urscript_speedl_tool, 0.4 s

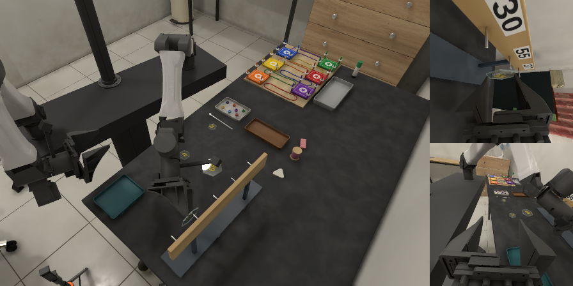R -321 623 535, 78 22 59, 61 -4 -79, 75. L -55 677 333, 9 36 -93, -16 -91 -37, 54. Camera 1547, 2 76 65, 100 -2 0

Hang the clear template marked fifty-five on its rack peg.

speedl(in_tool([0.000, 0.000, 0.000, 0.00, 0.00, 0.00]), a=5) # right
rq_move(0) # right
speedl(in_tool([0.011, -0.001, 0.011, 0.00, 0.00, 0.00]), a=5) # left
rq_move(106) # left
